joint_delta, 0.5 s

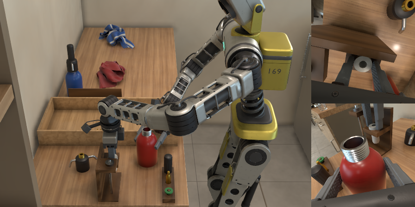R joints 35 14 -80 96 9 -24 -149, 384 175 94, 40 84 -36, 90 -43 0, 79. L joints 79 50 -93 84 -96 78 40, 495 290 114, 0 0 -100, 8 -100 0, 36. Torso joints 473. Base. Camera 241 1470 1070, 7 -85 -52, -100 -9 0

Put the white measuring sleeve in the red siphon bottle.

R500500500501500499500491 L519508509514509524503495 B500500500
